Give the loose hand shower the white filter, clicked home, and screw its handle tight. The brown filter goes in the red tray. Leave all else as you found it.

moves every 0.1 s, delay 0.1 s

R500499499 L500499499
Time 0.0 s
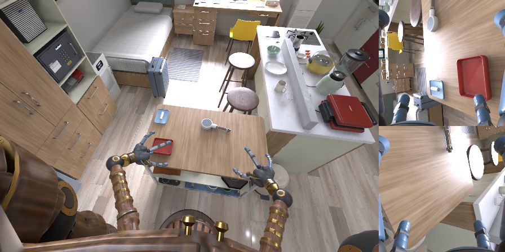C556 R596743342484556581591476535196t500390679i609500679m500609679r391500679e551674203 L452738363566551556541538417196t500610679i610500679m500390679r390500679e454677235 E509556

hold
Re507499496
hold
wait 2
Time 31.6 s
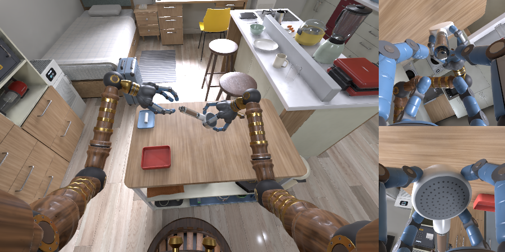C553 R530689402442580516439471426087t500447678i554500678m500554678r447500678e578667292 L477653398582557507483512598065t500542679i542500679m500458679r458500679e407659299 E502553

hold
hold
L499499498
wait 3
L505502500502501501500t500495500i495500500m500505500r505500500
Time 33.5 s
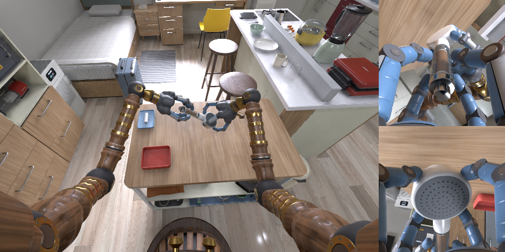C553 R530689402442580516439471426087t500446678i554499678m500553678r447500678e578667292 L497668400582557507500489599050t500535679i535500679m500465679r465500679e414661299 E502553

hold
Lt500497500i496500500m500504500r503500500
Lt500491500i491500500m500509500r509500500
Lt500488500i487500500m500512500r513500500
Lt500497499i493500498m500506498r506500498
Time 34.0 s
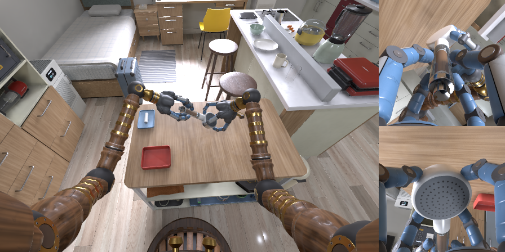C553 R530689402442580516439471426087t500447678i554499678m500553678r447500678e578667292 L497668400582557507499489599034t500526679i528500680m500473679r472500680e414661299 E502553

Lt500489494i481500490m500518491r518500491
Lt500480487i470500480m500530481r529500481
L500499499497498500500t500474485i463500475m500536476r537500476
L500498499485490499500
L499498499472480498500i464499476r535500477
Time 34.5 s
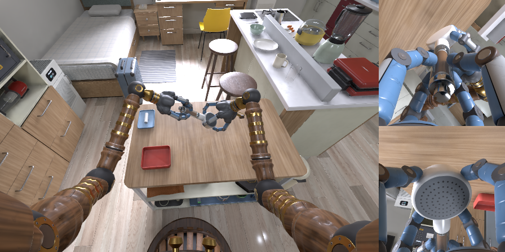C553 R530689402442580516439471426087t500447678i554499678m500553678r447500678e578667292 L497668400582557506496494600029t500524677i524501678m501476677r476499677e414661299 E502553

L499499499464474498500m497535476r534503477e509502501
R501499499501500500500 L499498499461473498500i463495475m494536476r533505478
Rt500526491i462502485r538499485 L499498499461473497500
L499499499461473497500
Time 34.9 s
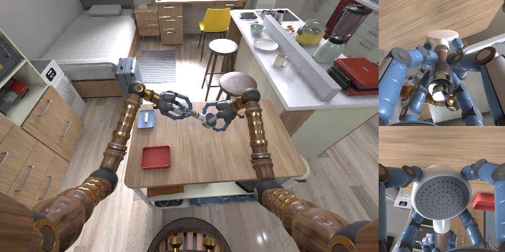C553 R530689402442580516440471426087t500447678i553500678m500553678r447500678e578667292 L497668400581558506462545581029t500524677i525501678m501476677r477499677e418662299 E502553

L499499498461473497500
L500498499462473498500
L500498499462473498500
L499498499461473498500i464499475m500535476r535501476
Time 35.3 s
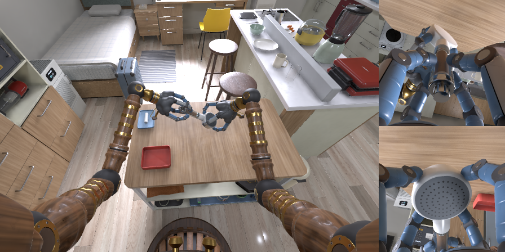C553 R530689402442580516440471426087t500447678i553500678m500553678r447500678e578667292 L497668400582558507443579523029t500524677i524500678m499476677r476501678e421663299 E502553

L499498499461473497500
L499499499462473497500
L499499498462473497500
L500498498461473498500
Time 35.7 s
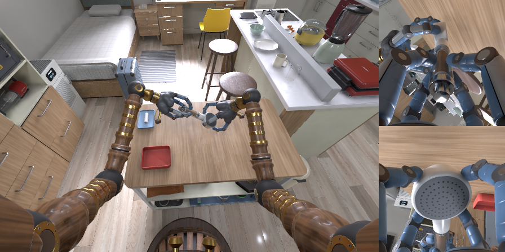C553 R530689402442580516440471426087t500447678i553500678m500553678r447500678e578667292 L497668400582557507452574453029t500524677i524500678m500476677r476500678e423664298 E502553

L500498499461473498500
L499498499462473497500e501498503
L499499499462473497500
L499499499461473497500i464500476
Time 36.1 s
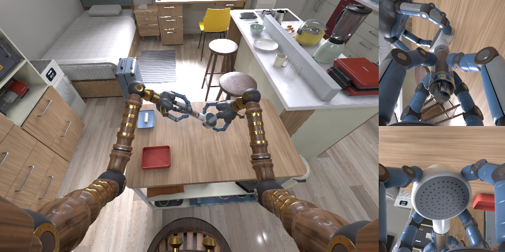C553 R530689402442580516440471426087t500447678i553500678m500553678r447500678e578667292 L497668400582558507485532407029t500524677i524500678m500476677r476500678e425664298 E502553

L499498499461473497500
L499498499462473498500
L499498499462473498500
L499498499462473497500
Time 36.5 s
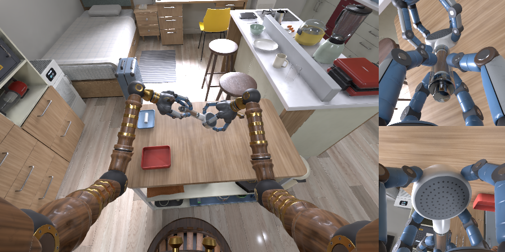C553 R530689402442580516440471426087t500447678i553500678m499553678r447500678e578667292 L497668400581558506525475406029t500524677i524500678m500476677r476500678e427665298 E502553

L499499498462473497500
L499499498461473497500
L499499499461473497500
L500499499462473498500
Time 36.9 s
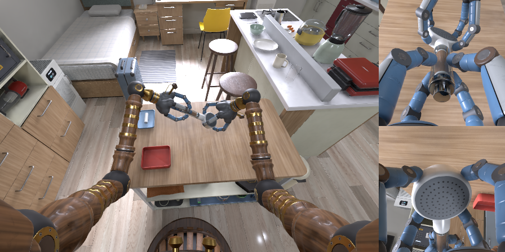C553 R530689402442580516440471426087t500447678i554500678m500553678r447500678e578667292 L497668400582557506553429453029t500524677i524500678m500476677r476500678e430665298 E502553

Ri462500485m503462484r538500484 L500498499462473498500
L499498498462473498500e501499502
L499499498461473498500
L499499499469478498500
